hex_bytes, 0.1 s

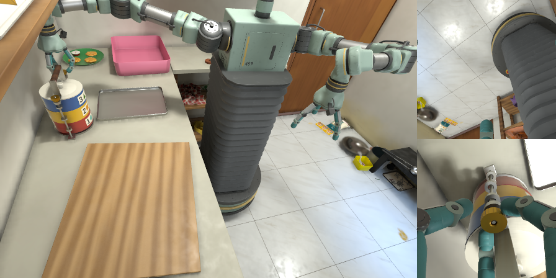R -562 521 891, 0 100 0, 82 0 -57, 34, tips 0 -25 146, 22 12 146, -22 12 146. L 438 495 640, 0 100 0, -98 0 -18, 142, tips 0 82 147, 71 -41 147, -71 -41 147. Base. Camera 732, 7 69 72, 99 -10 0

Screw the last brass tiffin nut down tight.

804801804800802874CFE8008178007EC7F08018167F7801800800800800800800000800800800800800800800800800800800800
